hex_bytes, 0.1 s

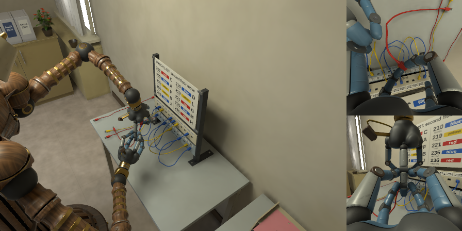R -205 1019 996, 24 -31 92, 74 67 3, 37, tips 0 -28 179, 29 0 179, 0 29 179, -29 0 179. L -178 1015 1101, 9 95 30, -97 1 26, 9, tips 0 14 162, 115 0 177, 0 -15 162, -118 0 177. Base. Camera 2049, 1 65 76, 100 -2 0

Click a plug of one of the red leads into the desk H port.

7BF842898800800800DB380080D80280080080080080080080F8008028417FD801800800800FFF800800800800800800800800800800800800800800800
